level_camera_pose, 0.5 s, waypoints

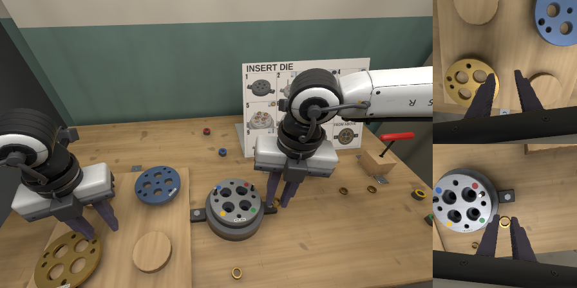R 135 402 246, 1 100 -1, 99 -1 -14, 21. L -247 431 195, 0 100 0, 93 0 37, 38. Base. Camera 501, 0 68 73, 100 0 0
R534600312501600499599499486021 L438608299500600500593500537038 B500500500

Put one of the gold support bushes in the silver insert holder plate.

R517605313500600500599500486000
